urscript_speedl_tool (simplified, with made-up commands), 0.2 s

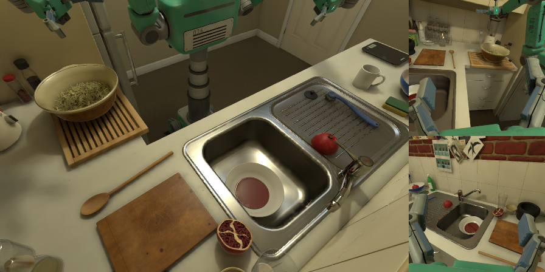R -280 198 524, 89 7 -46, -46 24 -85, 116. L 330 262 776, -91 7 -40, -40 -39 83, 116. Base. Camera 808, 1 78 63, 100 -1 0

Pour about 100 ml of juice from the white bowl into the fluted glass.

right: speedl(in_tool([0.001, 0.001, 0.001, 0.00, 0.00, 0.00]), a=5)
right: rq_move(0)
left: speedl(in_tool([-0.001, -0.003, 0.001, 0.00, 0.00, 0.00]), a=5)
left: rq_move(0)
set_base([0.000, 0.000, 0.00])
